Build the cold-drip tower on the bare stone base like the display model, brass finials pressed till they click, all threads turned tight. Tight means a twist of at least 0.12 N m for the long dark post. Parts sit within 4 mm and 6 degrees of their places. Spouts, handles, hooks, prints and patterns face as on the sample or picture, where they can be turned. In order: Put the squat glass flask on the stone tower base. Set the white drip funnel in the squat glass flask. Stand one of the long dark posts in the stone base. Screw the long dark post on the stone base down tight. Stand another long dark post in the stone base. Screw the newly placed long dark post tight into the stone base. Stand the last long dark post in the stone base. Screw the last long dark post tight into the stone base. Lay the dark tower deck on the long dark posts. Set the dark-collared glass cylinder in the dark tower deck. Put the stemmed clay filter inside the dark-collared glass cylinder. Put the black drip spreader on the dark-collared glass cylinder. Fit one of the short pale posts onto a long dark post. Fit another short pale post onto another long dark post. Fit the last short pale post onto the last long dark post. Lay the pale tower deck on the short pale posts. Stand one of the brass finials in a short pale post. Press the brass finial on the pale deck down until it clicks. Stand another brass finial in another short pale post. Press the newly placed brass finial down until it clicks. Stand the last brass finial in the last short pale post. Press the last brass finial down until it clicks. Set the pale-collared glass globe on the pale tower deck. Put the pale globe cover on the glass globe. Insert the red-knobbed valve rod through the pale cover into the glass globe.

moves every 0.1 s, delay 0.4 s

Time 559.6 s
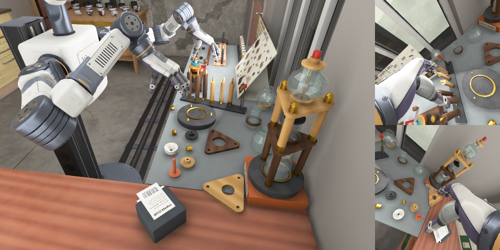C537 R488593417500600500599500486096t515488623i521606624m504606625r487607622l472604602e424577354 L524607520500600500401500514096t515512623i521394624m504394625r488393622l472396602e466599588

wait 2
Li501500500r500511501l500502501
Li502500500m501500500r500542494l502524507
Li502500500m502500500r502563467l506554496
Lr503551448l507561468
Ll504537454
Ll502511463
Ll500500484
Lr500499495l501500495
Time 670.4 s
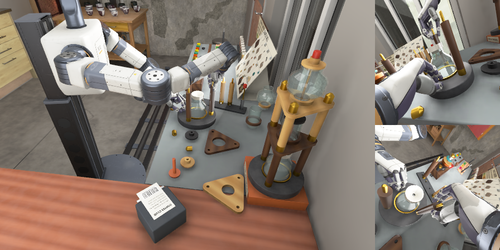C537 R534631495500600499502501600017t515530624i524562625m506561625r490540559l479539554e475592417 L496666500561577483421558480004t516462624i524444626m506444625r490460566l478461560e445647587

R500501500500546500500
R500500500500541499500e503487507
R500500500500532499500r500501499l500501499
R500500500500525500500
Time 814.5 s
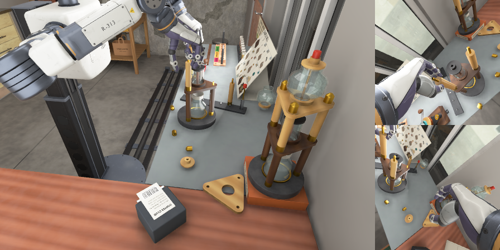C537 R502572419500600500589499545045t515517624i524577626m507576626r490540566l478539559e414554369 L508589513500600500408500539018t515469624i524436625m506437625r490458556l478458551e471555604

L500504500
L500506500
L500506500
L500506500
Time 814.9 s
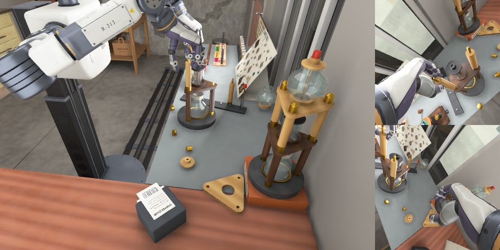C537 R502572419501600500589499545045t515517624i524577626m507576626r490540566l478539559e414554369 L508590513500600500408500539018t515469624i524436625m506437625r490458556l478458551e471555604

L499506500499500499500
L498506501
L498508501499500499500
L499509501500500499500
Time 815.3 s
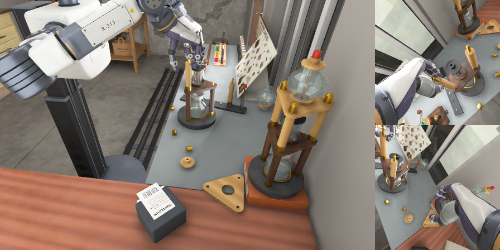C537 R502572419501600500589499545045t515517624i524577626m507576626r490540566l478539559e414554369 L508592513500600500408500539018t515469624i524436625m506437625r490458556l478458551e471556605

L501499500
L501498500
hold
hold
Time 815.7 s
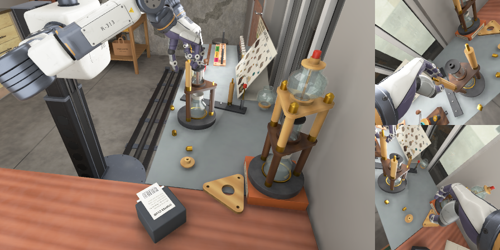C537 R501571419501600500589499545045t515517624i524577626m507576626r490540566l478539559e414554369 L508593513503600498408503539017t515469624i524436625m506437625r490458556l478458551e471557606

hold
hold
L499499501t500490497i499505498m500505498
Lt500499500i500501500m500501500
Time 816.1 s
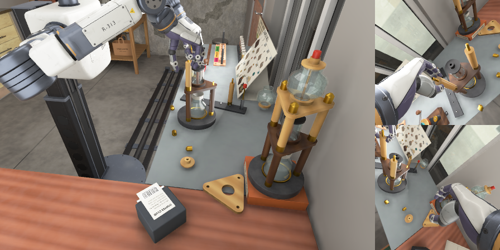C537 R502572419500600500589499545045t515517624i524577626m507576626r490540566l478539559e414554369 L508593513502600499408502539018t515469624i524436625m506437625r490458556l478458551e471557605

L499498500t500502500i500498500m500498500
Lt500504500i500496500m500496500
L500499500t500504500i500496500m500496500
Lm500497500
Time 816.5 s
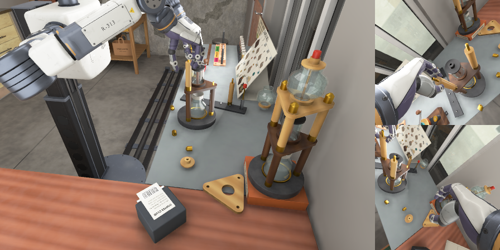C537 R502572419501600500589499545045t515517624i524577626m507576626r490540566l478539559e414554369 L508593513502600499408502539019t515470625i524436625m506437625r490458556l478458551e471557606

Lt500502500i500499500r500502503l500501501
Lr500502506l501502505
L500499500r500500505l500501504
L500498499500500501500r500500503l500500504
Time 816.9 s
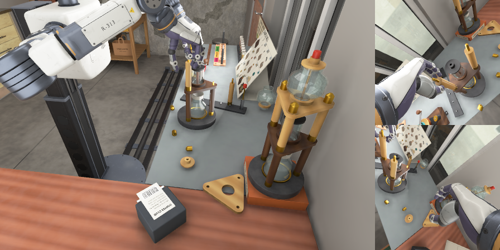C537 R501572419501600500589499545045t515517624i524577626m507576626r490540566l478539559e414554369 L507592513502600499408503539027t515474625i524432625m506433625r490458556l478458551e471557606

L501494499501500502500r500500502l500501504
L501490499r500500502l501501504
L501489499r500500502
Lr500500502
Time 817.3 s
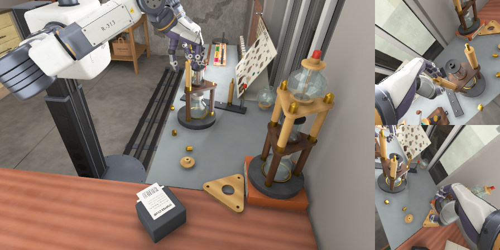C537 R501572419501600500589499545045t515517624i524577626m507576626r490540566l478539559e414554369 L508592513502600499408502539028t515475625i524432625m506432625r490459561l478460555e471557605

L500498500r500500502
Lr500500502
Lt500494500i500505500m500505500
hold
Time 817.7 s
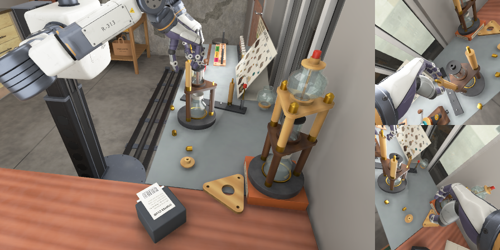C537 R501572419501600500589499545045t515517624i524577626m507576626r490540566l478539559e414554369 L508589513500600500408500539028t515475625i524432625m506432625r490459564l479461559e471555604

Lt500494500i500505500m500505500
Lt500495500i500505500m500505500
Lt500495500i500505500m500505500
Lt500495500i500505500m500505500
hold
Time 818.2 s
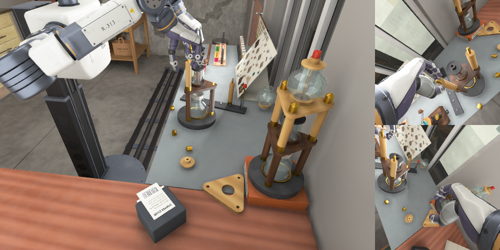C537 R501572419501600500589499545045t515517624i524577626m507576626r490540566l478539559e414554369 L508588513500600500408500539018t515470625i524436625m506436625r490459566l479461559e471555604

Lt500495498i499503499m500503499r500500499
Lt501489496i499505498m500505497r500500497l500500498
Lt501484494i499508497m500508496l501500497
Lt501486495i499507498r500500497
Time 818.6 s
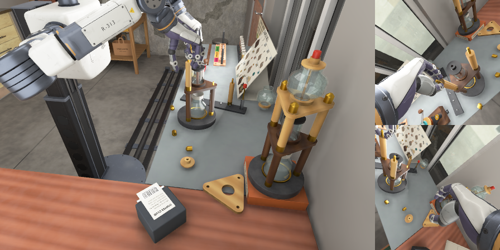C537 R501572419501600500589499545045t515517624i524577626m507576626r490540566l478539559e414554369 L508588513500600500408500539008t515465625i524442626m506442626r490459566l479461559e471555604

Lr500500497l501499497
L500501500
L500506500r500500497l500500498
L500510500r500499497l500500498
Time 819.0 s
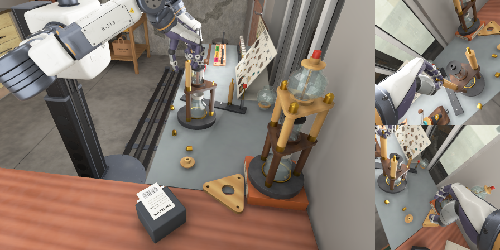C537 R502572419501600500589499545045t515517624i524577626m507576626r490540566l478539559e414554369 L508589513500600500408500539000t516458623i524446624m506446624r490460563l479461557e471555604

L500515501t501489496l500500498
L501520502
L501522502r500499498l500499498
L501519502
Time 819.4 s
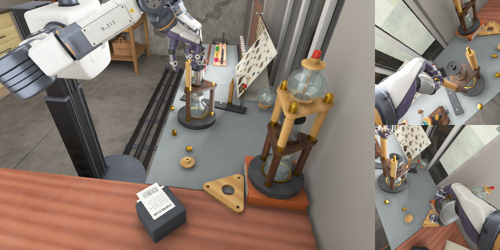C537 R501571419501600500589499545045t515517624i524577626m507576626r490540566l478539559e414554369 L508589513501600499408501539000t516457622i523446625m506446623r490459559l479460554e471556604

L501519502501500502500
L502517502r500499499l500499499
L502512502
L501508501
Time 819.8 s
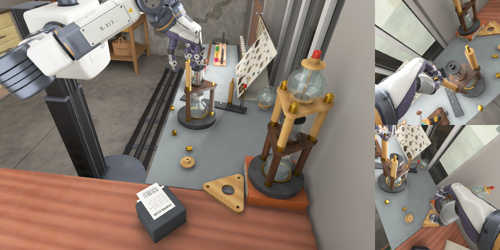C537 R501571419501600500589499545045t515517624i524577626m507576626r490540566l478539559e414554369 L508591513503600499408503539000t516456622i524446625m506447623r490458557l478460552e471557605

L500503501
L499500501
hold
hold
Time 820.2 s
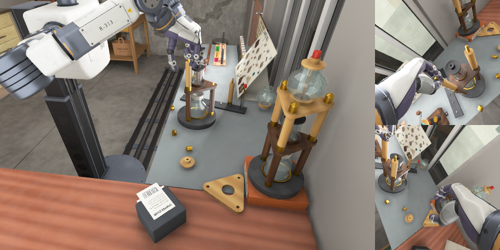C537 R501571419501600500589499545045t515517624i524577626m507576626r490540566l478539559e414554369 L508591513502600499408503539000t516456622i524446625m506447623r490457556l478458551e471557605

hold
Lt500492497m500504499
hold
Lt500493497
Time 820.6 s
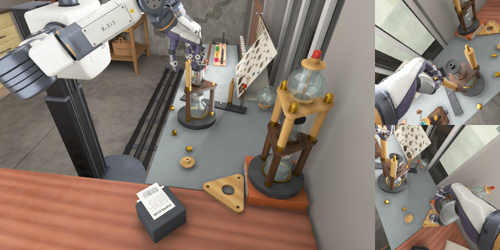C537 R501571419501600500589499545045t515517624i524577626m507576626r490540566l478539559e414554369 L507591513501600500408501539000t516456622i524445625m506447623r490457556l478458551e471557605

L500502500i499505498
Lt500494498m500503499
Lt500495499
Lt500496499i499504499m500502499
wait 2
Lt499498499i499503499m500501500
Lt499500500i499502499r500500501l501500501
Lm500500501r500500502l501501502
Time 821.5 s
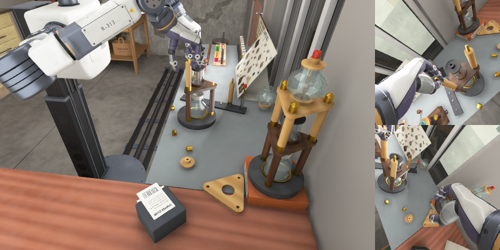C537 R501571419501600500589499545045t515517624i524577626m507576626r490540566l478539559e414554369 L507591513501600500408501539000t516457623i524445625m506447624r490457556l478458551e471557605

L500501501t499501500i499501500m500499500r500501503l501501503
L498500502t499501500r500501503l500501503
L497500503r500501503l500501503
Lt500499500
Lt500497499i499503499m500501500
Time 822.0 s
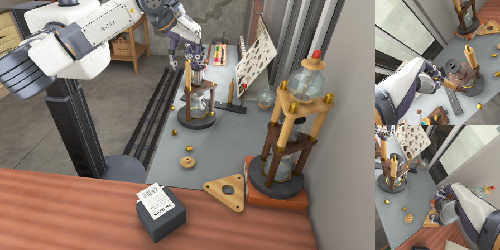C537 R501572419501600500589499545045t515517624i524577626m507576626r490540566l478539559e414554369 L507591513501600500408501539000t516458623i524445625m506447624r490458558l479459553e471557605

Lr500500499l500499499
hold
Lt500499500
Lt500501500i500501499m500499500l501500500
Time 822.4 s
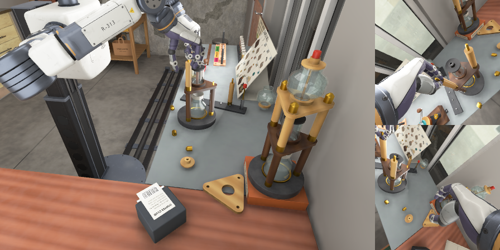C537 R501572419501600500589499545045t515517624i524577626m507576626r490540566l478539559e414554369 L507591514501600500408501539000t515458623i524445625m506447624r490459560l478459554e471557606

Lt500503501i500499500m500497501r500501503l500500502
L499499500t500505501i500498500m501496501r500502504l501502505
L497497501
L498492501i500499500m501496501r500500502e498492501
L499485500i499500500r500500502l500500501
L500477500
L500474500i499502499r500499501
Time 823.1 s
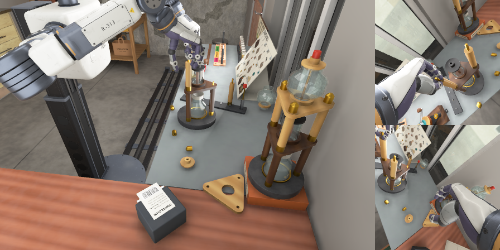C537 R501572419501600500589499545045t515517624i524577626m507576626r490540566l478539559e414554369 L506591514500600500408500539005t515462624i524442626m506444625r490461564l479461558e471557606

L505480501i500501500
L513489502t500506500i500496500m500496500
L526503505t500517500i500483500m499485500
L538513507
